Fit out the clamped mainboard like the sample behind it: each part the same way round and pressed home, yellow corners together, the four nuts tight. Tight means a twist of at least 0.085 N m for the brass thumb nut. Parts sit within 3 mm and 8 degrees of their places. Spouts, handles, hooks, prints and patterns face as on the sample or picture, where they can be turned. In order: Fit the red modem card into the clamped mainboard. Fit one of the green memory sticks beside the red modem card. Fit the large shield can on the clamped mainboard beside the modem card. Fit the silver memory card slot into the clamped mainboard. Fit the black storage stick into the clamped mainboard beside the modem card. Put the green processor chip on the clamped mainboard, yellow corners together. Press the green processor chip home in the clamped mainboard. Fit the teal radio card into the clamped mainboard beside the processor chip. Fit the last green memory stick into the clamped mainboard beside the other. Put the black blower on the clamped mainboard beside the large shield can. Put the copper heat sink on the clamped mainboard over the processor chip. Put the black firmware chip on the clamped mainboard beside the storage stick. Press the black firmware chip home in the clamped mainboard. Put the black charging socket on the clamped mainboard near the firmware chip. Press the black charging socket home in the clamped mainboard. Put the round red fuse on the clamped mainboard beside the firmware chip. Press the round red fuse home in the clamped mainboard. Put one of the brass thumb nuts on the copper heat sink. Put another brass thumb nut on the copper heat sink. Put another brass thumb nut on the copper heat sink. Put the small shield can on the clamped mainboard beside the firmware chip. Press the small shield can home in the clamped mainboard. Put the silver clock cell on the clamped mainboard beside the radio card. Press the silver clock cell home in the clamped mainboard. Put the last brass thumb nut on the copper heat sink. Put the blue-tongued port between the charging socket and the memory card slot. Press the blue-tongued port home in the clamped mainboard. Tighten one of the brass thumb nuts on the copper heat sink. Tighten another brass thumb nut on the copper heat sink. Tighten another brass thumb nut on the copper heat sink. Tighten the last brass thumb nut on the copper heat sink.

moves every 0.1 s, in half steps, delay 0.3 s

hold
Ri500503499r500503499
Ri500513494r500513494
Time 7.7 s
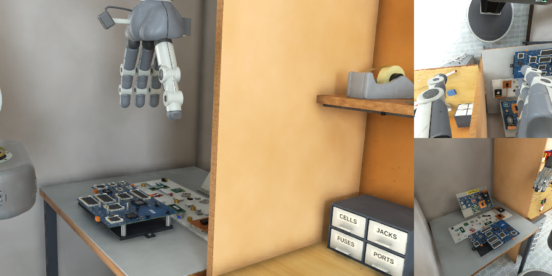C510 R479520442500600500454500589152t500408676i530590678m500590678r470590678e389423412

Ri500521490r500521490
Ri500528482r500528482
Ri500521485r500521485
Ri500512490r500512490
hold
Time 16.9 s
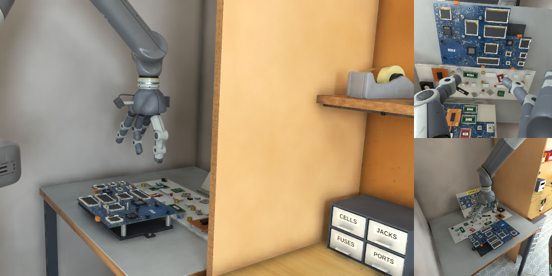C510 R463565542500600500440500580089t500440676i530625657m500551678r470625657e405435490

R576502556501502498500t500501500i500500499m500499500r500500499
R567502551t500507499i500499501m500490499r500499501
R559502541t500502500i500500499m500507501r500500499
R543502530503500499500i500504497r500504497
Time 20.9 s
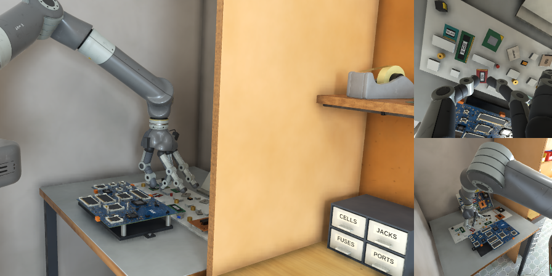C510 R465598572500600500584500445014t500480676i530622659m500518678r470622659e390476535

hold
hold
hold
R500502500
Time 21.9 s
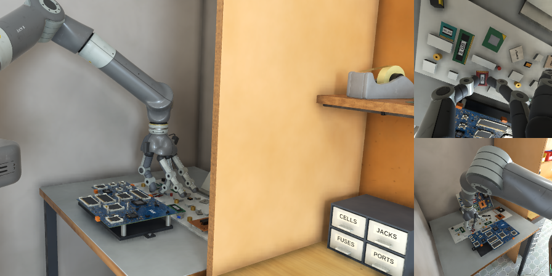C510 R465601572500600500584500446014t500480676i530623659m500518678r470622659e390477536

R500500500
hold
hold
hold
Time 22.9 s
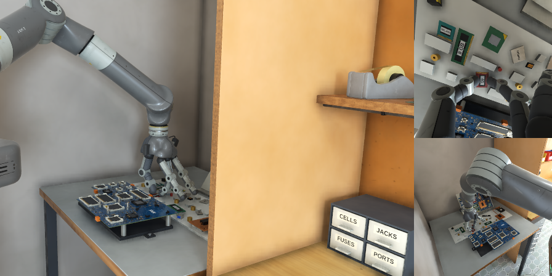C510 R465602572500600500584500445014t500480676i530623659m500518678r470622659e391478536

Rt500505500m500498500
Rt500502500m500500499
Rt500503499i500502498m500494498r500502498
R501502498t500503498i500499501r500499501
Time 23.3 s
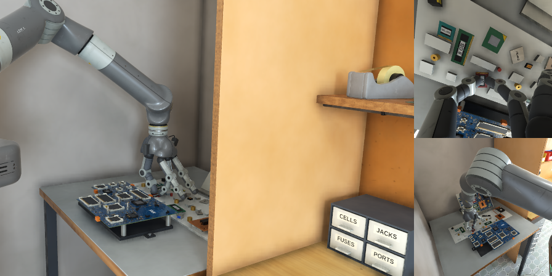C510 R465602572501600500584499446007t500485676i530622660m500515679r470621660e390478536

R501490498500496500500i500498502r500498502
R499472497500490500500i500497502r500498502
R489452483500472500500r500498502
R476438463500446500500i500498501
R460442433500422500500i500495503r500498501
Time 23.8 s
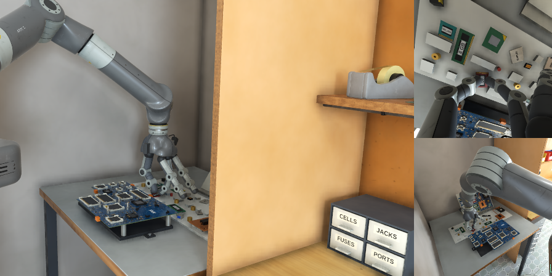C510 R465599572501600500586499449007t500485676i530619662m500515679r470619662e390476535

R444456409499404502500i500494504
R439476399497400501500r500498501
R438490400497404501500r500495503
R449498417497426501500
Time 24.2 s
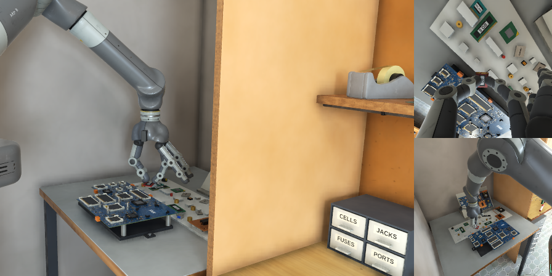C510 R458589561501600501600499492007t500485676i530615665m500515679r470616664e389462527

R464500441499452502500
R480502468499474502500
R493500488
hold
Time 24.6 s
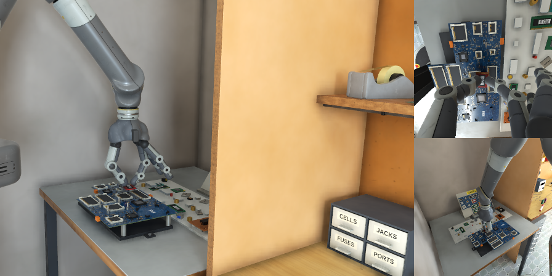C510 R446586541501600501585498553007t500485676i530611667m500514679r470612666e390444509

R500500500
R500502500497500501500
R500506500
R500514500e500510514
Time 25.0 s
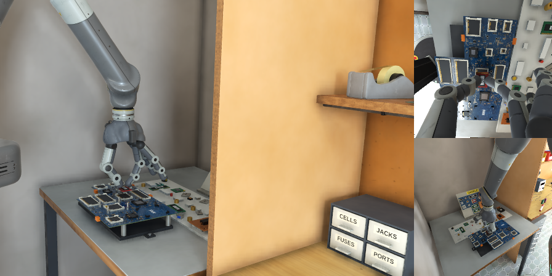C510 R445586539500600501581499559007t500485676i530611667m500514679r470612667e390441506

R501518498499502502500e502512516
R501518498
R500514500
R500508500
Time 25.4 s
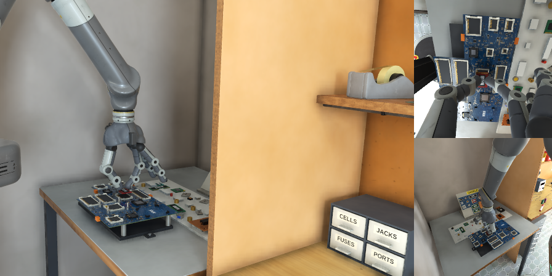C510 R445588539500600500580500559007t500485676i530611667m500514679r470612667e390442508

R500508500
R500510500
R500514500
R500520500
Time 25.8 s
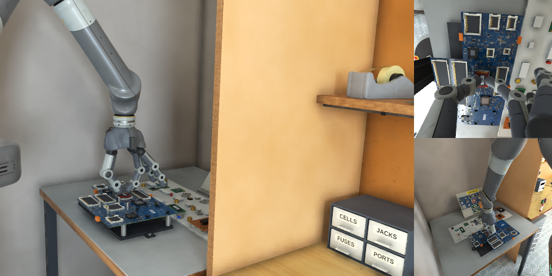C510 R445591538500600499581501559007t500484676i530611667m500514679r470612667e391444510

R498524499
R498528499
R498528499
hold
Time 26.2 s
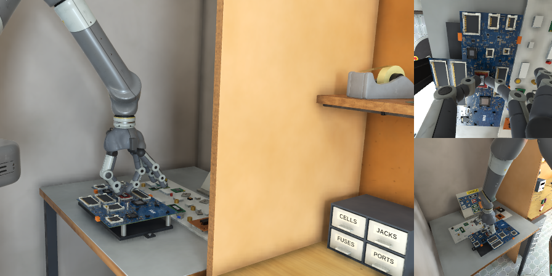C510 R445592539500600500581500559007t500484676i530611667m500514678r470612667e392445510

R498528499
hold
Ri500499501m500495499r500499501
R498520499t500503499i500501499m500496499r500501500
R498508499t500501500i500507495m500499500r500507495
R498502499t500497500i500512491m500503500r500512491
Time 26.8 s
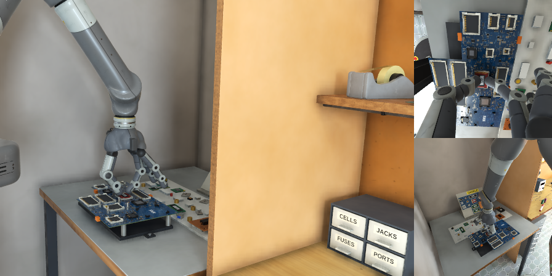C510 R445592539499600500581501559007t500483675i530611667m500514677r470612667e392445510

R498498499m500504501r500512491
R501488498t500496501i500508494m500504501
R507476500
R532478502m500501500
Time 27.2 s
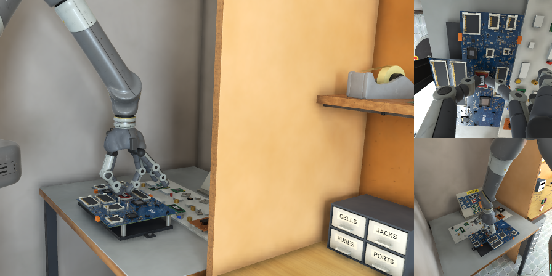C510 R445592539499600499581501559010t500482675i530621660m500516678r470622660e392445510

R563486503500502500500r500502498
R592498502500506500500
R609508501500506500500
R609518501500504500500
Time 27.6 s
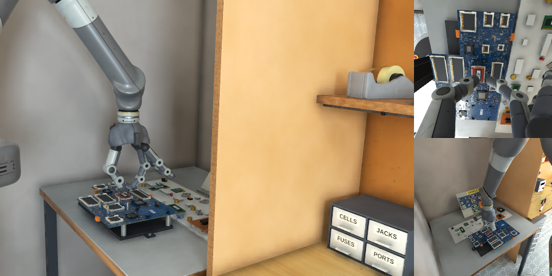C510 R450588539500600499581501559015t500480676i530625657m500518678r470623659e392443508

R602524504500504500500e561550528
R582524503501504498500
R554522502501504498500
R529514500
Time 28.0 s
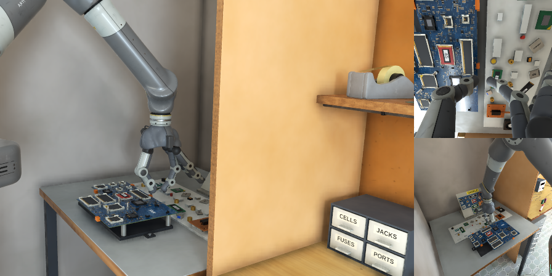C510 R475591539499600499583502555015t500480676i530625657m500518678r470623659e408454515

hold
hold
hold
R500500500
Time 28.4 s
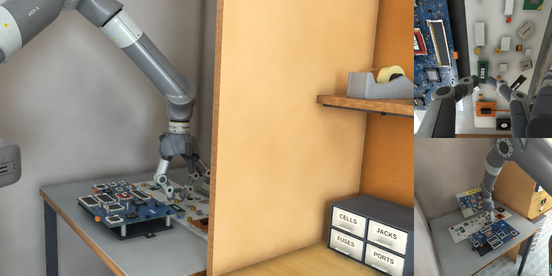C510 R483594539499600499584501554015t500480676i530625657m500518678r470623659e414459516

R500504500
R500514500
R500524500
R500528500
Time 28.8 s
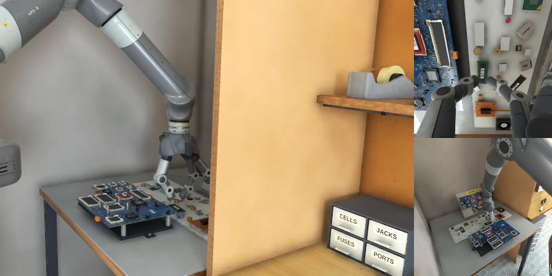C510 R483594540499600499584501554015t500480676i530625657m500518678r470623659e414458516

R500524500
R500516500501500498500
R498508499
R498504499
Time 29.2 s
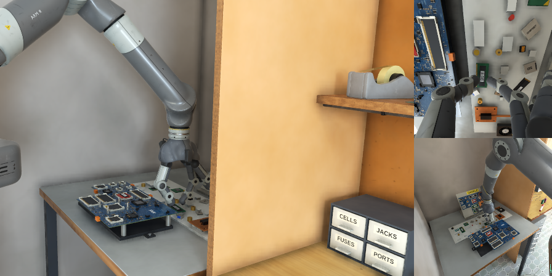C510 R483599540499600499584501554015t500480676i530625657m500518678r470623659e415461518

Rt500500499
hold
hold
hold
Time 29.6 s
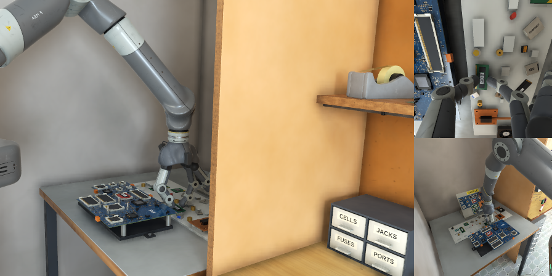C510 R483601539500600500584500554015t500480676i530625657m500518678r470623659e416462518

Rt500500501m500498500r500502498
Rt500503501m500495500
hold
Rt500505500m500500499
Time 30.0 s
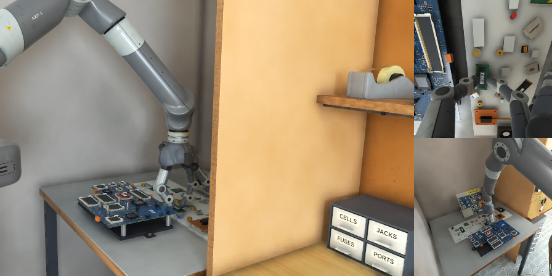C510 R483601539500600499584500554015t500480675i530625657m500518678r470623659e416462518

Rt500506500m500501500
Rt500506500
Rt500505500m500501500
Rt500501499m500498499
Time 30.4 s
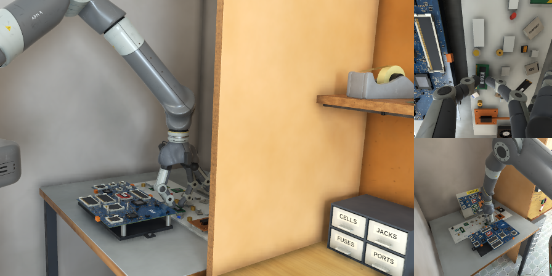C510 R483600539500600500584500554009t500483676i530625657m500515678r470622660e416462518

Rt500502498i500497503m500495498r500499500
Ri500495504r500498502
Rt500502499i500494505r500497502
Ri500495504r500499501
Ri500493505
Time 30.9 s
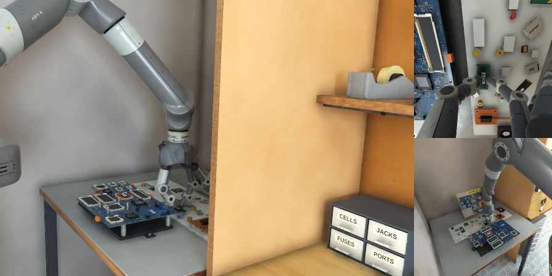C510 R483600539500600499584500554007t500486676i530624657m500517678r470621660e416462518

Rr500501499
R500490500i500494504
R497474501i500496503
R482454498r500498501
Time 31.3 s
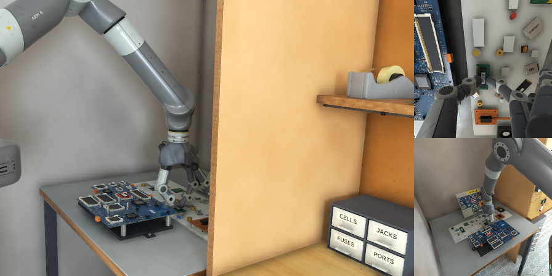C510 R483600540500600500584500554007t500486676i530618663m500516678r470616665e416462518

R461440494500498500500r500497502
R430444486500496500500
R402458482r500496503
R386474481499496502500
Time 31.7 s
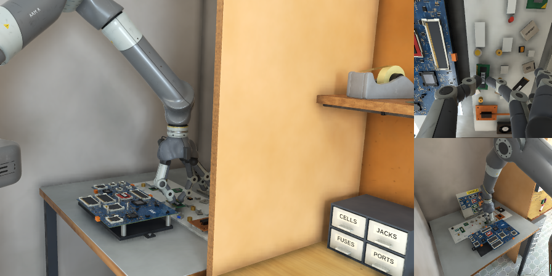C510 R481595539500600500584500554007t500486676i530612667m500516678r470616664e413458516

R380488479499494502500
R383498479e435464472
R390504481499496502500
R412508486
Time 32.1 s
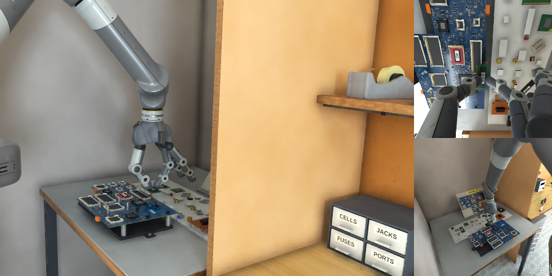C510 R462586536500600500583500556007t500486676i530611668m500516678r470612667e399445508

R438508489
R467506493
R487502499
hold
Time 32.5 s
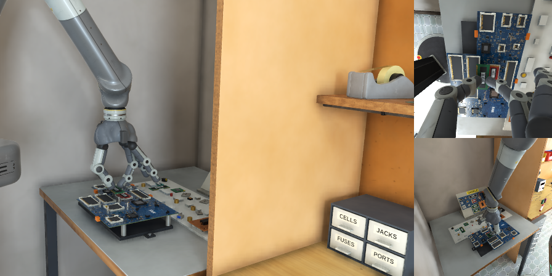C510 R438586532500600500581500558007t500485676i530611668m500516678r470611668e387438502

hold
R501508498
R499516497500498500500
R501518498
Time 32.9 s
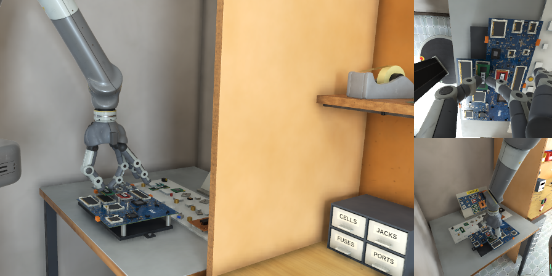C510 R434587531500600500581500558007t500485676i530611668m500516678r470611668e385437501

R501516498
R500512500
R500508500
R500508500
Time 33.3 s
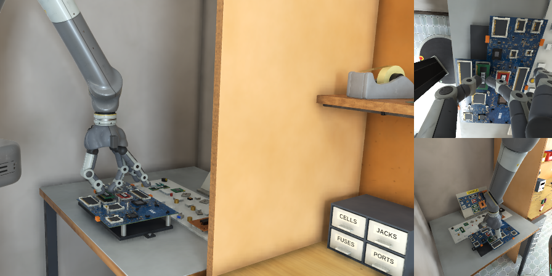C510 R434589531500600500581500559007t500485676i530611668m500516678r470611668e387438503

R500512500
R500516500
R500520500
R500524500
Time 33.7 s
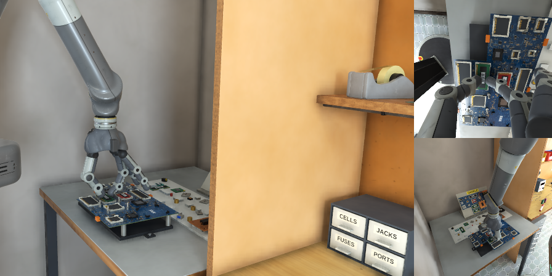C510 R434591531500600500581500559007t500486676i530611668m500516678r470611668e388439504

R500528500
hold
R500528500
hold
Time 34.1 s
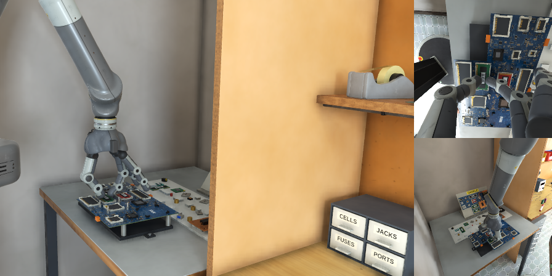C510 R434592531500600500581500559008t500485675i530611668m500516677r470611668e388440505

hold
R500516500t500502500i500501499r500501499
R500504500t500499501i500506495m500498501r500507495
R500500500t500496501i500512491m500500501r500512491
R502496501t500495501i500512490m500502501r500513490
R505486503500498500500t500494501i500509493
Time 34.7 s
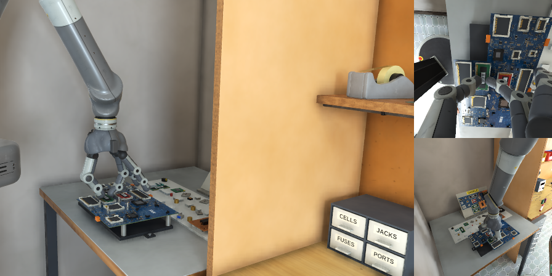C510 R434592531499600500581501559008t500485675i530611667m500516677r470611668e388440504

R514478511500494500500t500496500
R537482531500486500500t500498500
R562492552500478500500
R581500567500470500500
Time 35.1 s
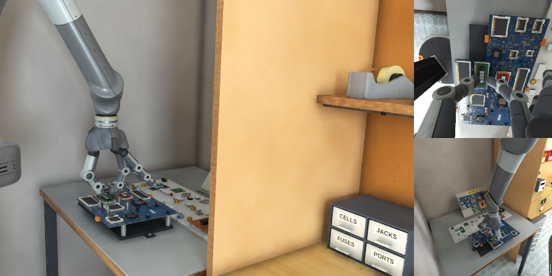C510 R435590531500600500580500560013t500481676i530624657m500517678r470624658e388439503

R591504576500462500500t500501500e547546545
R595508578501458498500
R595512581501458498500
R596514579501458498500
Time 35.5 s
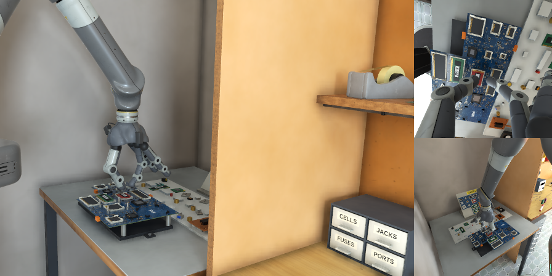C510 R452588546500600499564501577015t500480676i530625657m500518678r470624658e396446511

R595514578501460498500
R590518575503462499500
R582520568503468499500
R565518554503476499500
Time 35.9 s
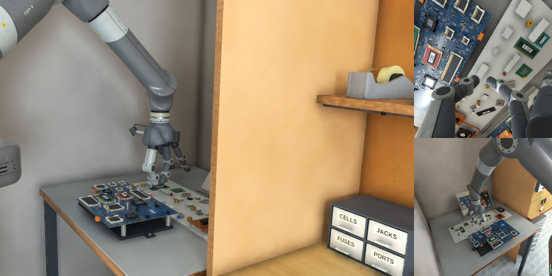C510 R470591561500600499540501592014t500480676i530625657m500518678r470624658e406456517

R543514537503484499500
R521508519
hold
hold
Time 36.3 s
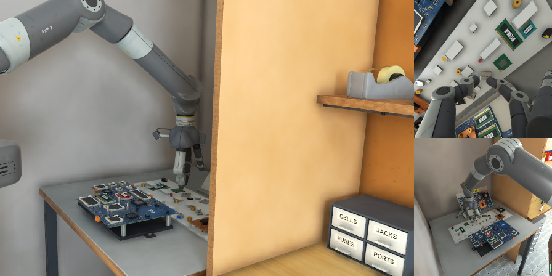C510 R487595575499600499517501598014t500480676i530625657m500518678r470624658e422474523

R497498501
hold
hold
R498512499
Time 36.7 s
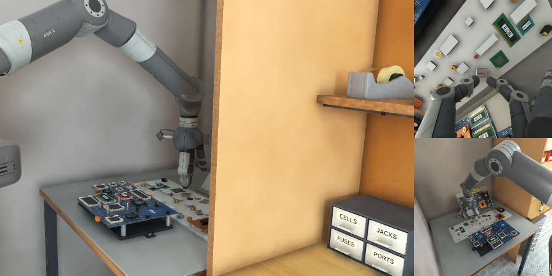C510 R488595576500600500517500599014t500480676i530625657m500518678r470624658e422474523

R498524499
R499528497
R500524500
R500518500
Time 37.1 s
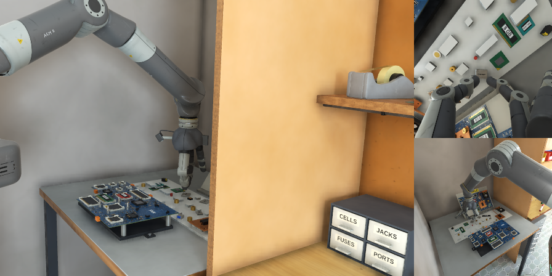C510 R487597576500600500517500599014t500480676i530625657m500518678r470624658e422474523

R500510500
R501504498
hold
Rt500499500
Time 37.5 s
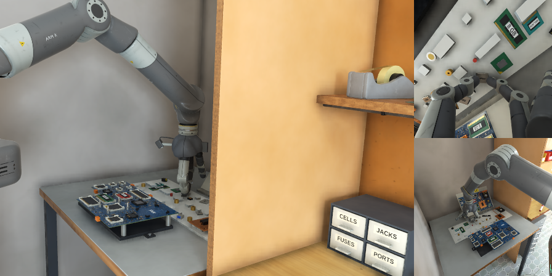C510 R487602576500600500517500599014t500480676i530625657m500518678r470624658e423477524

hold
R500500500
Rt500500501m500499500
Rt500504500m500495500
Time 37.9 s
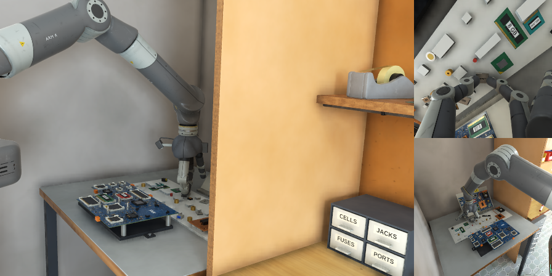C510 R487602575500600500517500599014t500481676i530625657m500518678r470624658e424477524

hold
Rt500505500m500495500
Rt500505500m500494500
Rt500499500m500494500
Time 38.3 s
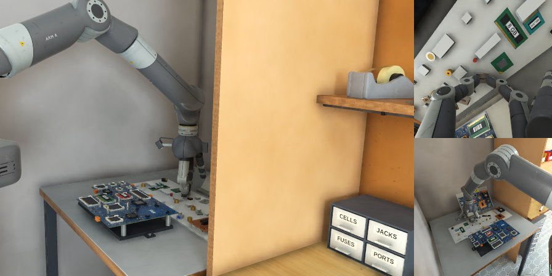C510 R487602575500600500517500599011t500482676i530625657m500516678r470624658e424477524

Rt500501500m500497499
Rt500503498i500497502m500495497r500498501
Ri500495504r500496503
Ri500494505r500495504
Ri500492506r500498502
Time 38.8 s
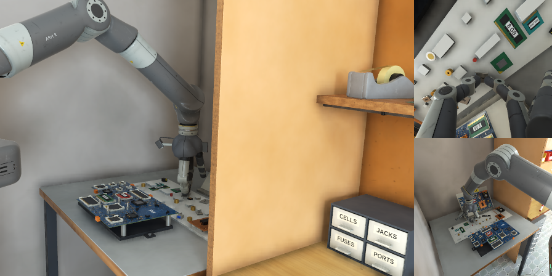C510 R488601576500600500517500599007t500483676i530625657m500512679r470624658e423477524

Ri500492506
Ri500493505r500502498
hold
R500492500i500497502r500501499
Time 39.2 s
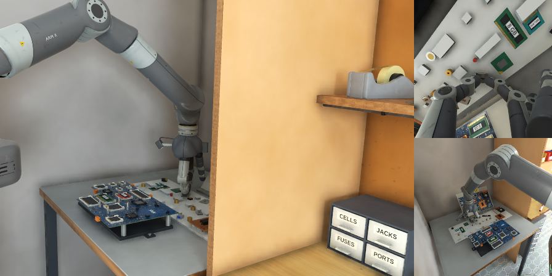C510 R487602575500600500517500599007t500483676i530617663m500513678r470615665e424477524

R498476499
R491454485500506500500e477462492
R477440461500512500500
R463444436500532500500
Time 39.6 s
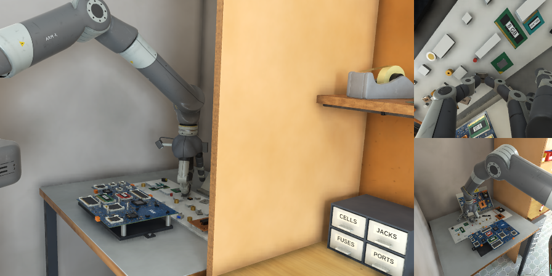C510 R487601575500600500517500599007t500483676i530612667m500513678r470613667e423477524

R450458408500558500500
R444472402499582502500
R446484410497600501500
R456494421497608501500e439472499
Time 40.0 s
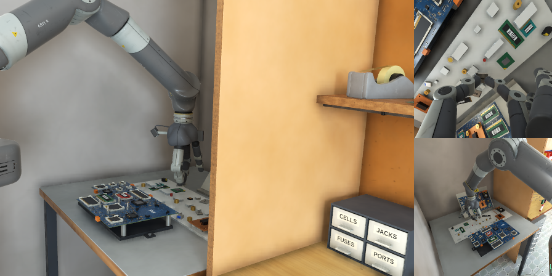C510 R482589565500600500535499594007t500483676i530611667m500513678r470613666e413460518

R462498430499610502500e443484503
R465498437499608502500
R465500439499608502500
R467502445499608502500
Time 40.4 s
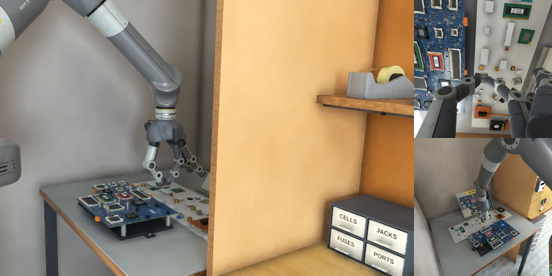C510 R472586548501600500585499553007t500483676i530611667m500513678r470613666e403452515

R468502446499608502500
R472502448497600501500e452510519
R474502452497588501500e455514518
R482502469500560500500e471510512
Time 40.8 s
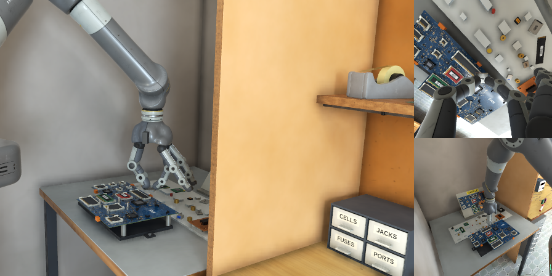C510 R464586534500600501596500473007t500483676i530611667m500513678r470613666e393451516

R493500488500524500500
R499500497
hold
hold
